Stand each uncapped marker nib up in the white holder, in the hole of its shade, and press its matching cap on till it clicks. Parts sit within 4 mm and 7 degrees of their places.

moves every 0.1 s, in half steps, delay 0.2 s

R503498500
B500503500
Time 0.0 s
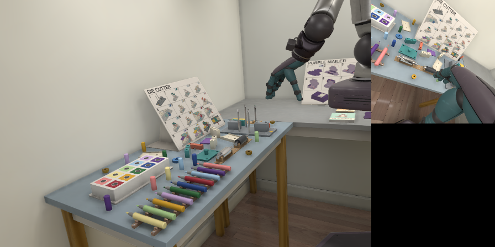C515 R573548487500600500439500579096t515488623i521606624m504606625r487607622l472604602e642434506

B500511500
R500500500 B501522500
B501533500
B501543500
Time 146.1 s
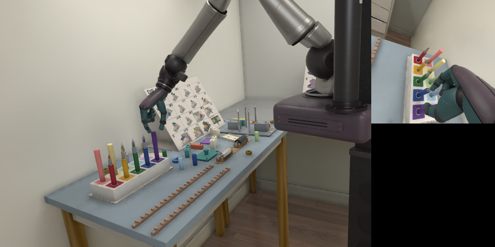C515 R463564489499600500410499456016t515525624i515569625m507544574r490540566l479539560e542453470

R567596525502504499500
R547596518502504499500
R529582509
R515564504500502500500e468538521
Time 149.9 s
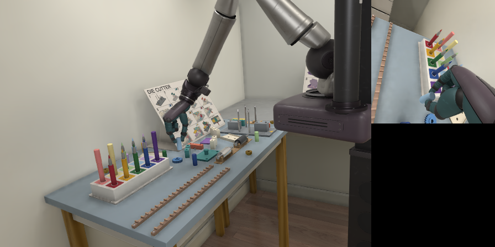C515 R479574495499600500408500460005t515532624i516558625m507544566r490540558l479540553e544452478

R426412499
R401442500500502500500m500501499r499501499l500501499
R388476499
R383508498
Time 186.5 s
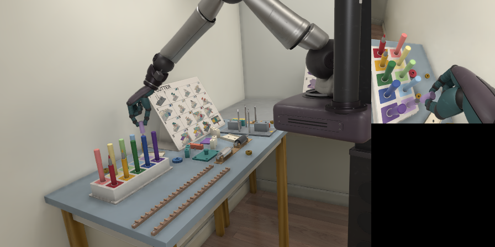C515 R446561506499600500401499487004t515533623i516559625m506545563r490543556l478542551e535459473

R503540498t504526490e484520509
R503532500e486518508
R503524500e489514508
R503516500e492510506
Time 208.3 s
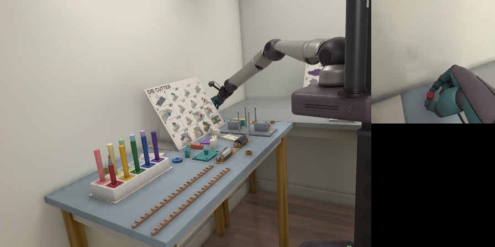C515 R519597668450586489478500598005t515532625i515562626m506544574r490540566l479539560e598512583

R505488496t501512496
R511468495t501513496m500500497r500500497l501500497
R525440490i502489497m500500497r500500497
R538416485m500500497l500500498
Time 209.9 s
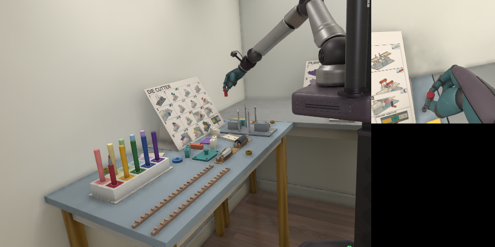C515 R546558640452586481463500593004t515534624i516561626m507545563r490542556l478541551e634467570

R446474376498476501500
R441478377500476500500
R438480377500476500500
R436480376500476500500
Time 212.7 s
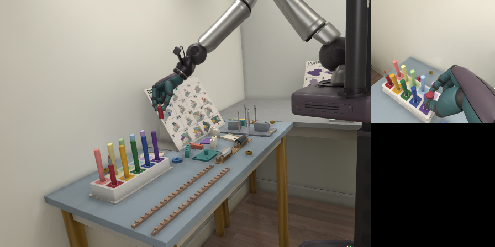C515 R465548498481586452408500538004t516534625i516560626m507545563r490543556l478542551e573452523

R427508385500486500500
R427508385498486501500
R425510389500486503500
R423516400500488503500
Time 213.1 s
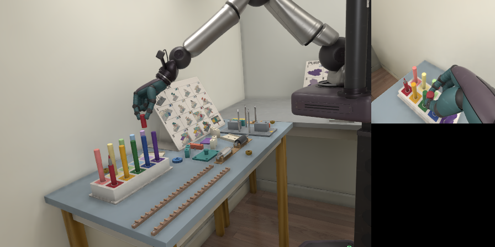C515 R452549479485586451404500529004t516534625i516560626m507545563r490543556l478542551e562460512

R424526419501490502500
R425536440
R434540463500496500500
R447538481
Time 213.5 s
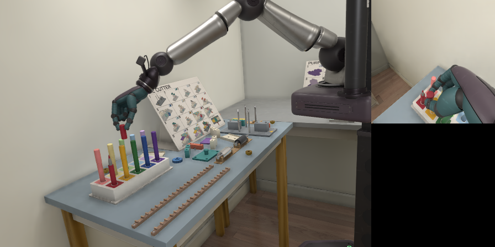C515 R439552461489586450402500522004t516534625i516560626m507545563r490543556l478542551e551472501

R464526491
hold
R494502499
hold
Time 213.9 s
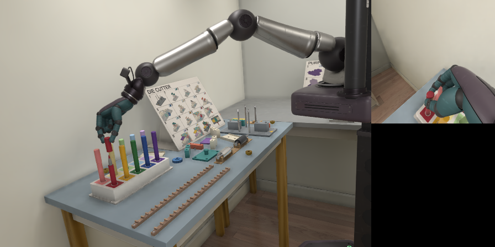C515 R428559456490586450402501520004t516534625i516560626m507545563r490543556l478542551e544487496

hold
hold
R507504500502500503500t501515495i501485495
R510514500t502524491i503477491m500500501r500500501
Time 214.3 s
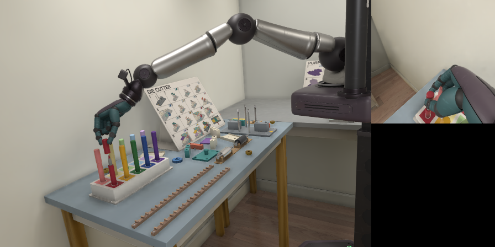C515 R427560456490586450402500520004t516534625i516560626m507545563r490543556l478542551e543489496

R510528500504500502500t503528488i505473488
R507538500t503528488i506472487r500499500
R504544499r500500499
R502540499m500500499
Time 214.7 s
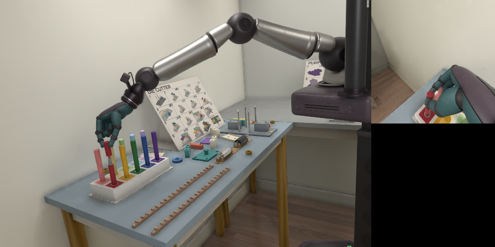C515 R428563456489586451402499520003t516535624i515560625m507545563r490543557l478542551e543489496

R503532500
R503524500
R503514500
hold
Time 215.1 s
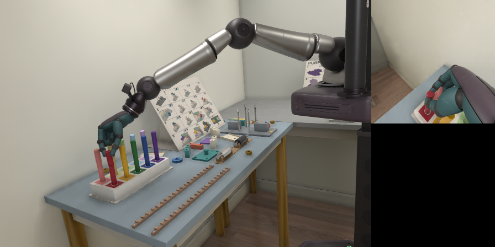C515 R428570456489587451402499520003t517535624i515560625m507545563r490543556l478541551e542492496

hold
Rt500527488
hold
hold
R507504500t500514495i503485495
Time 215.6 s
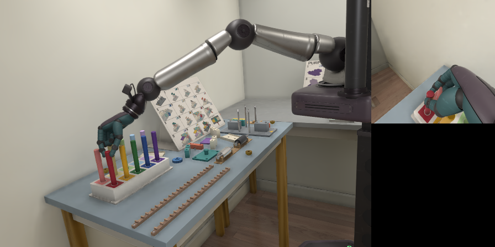C515 R427570456488586451402498520003t517535624i516560625m507545562r490543556l478541551e541493496

R507498500t501500500i500499500
Rt500498500i500502500
R506494498t500497500i499504500
R506476498t499492500i499508500m500500502r500499502l500499501
R504454499t498492500i499509500m500497504r500500504l501497503
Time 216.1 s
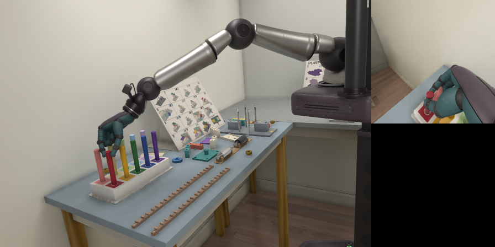C515 R428570456489587451402499520006t518532625i516562626m507545562r490543556l478541551e542493496

R503422500t498494500i500505500m500500506r500499503l501498505
R503406500t498498500i500501500m500498508r500498506
R504408499t499500500m500500506r500498505
R504426499t499501500m500500502r500500503l500501503
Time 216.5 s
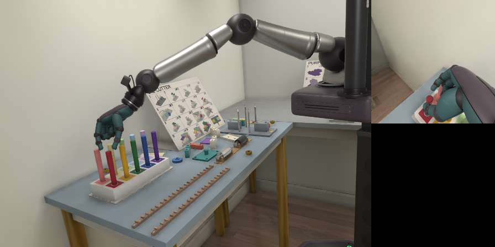C515 R428562456489587451402499520017t516525625i515570626m507544567r490542560l479539554e543489496

R504454499m499500502r500500502l500500503
Rm499500502r500500502l500500502
Rl500500502
Rm500501502
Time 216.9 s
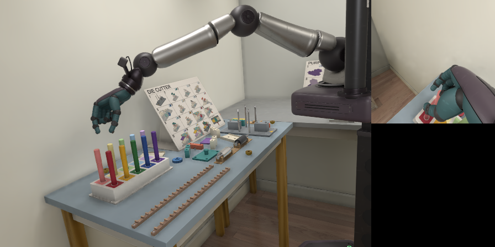C515 R428550456489587451402499520016t515525625i515569626m506543572r490541564l478539558e545483495

R503498500r500500501l501500501
hold
hold
hold
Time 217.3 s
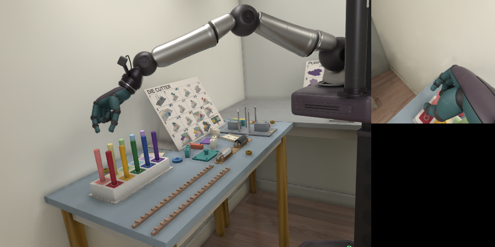C515 R428550456489587451402499520016t515525625i515569626m506543574r490541566l479539559e546483495

hold
hold
hold
hold
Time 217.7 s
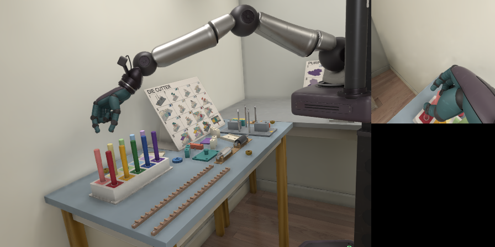C515 R428550456489587451402499520016t515525625i515569626m506544574r490541566l479539560e545483495

done
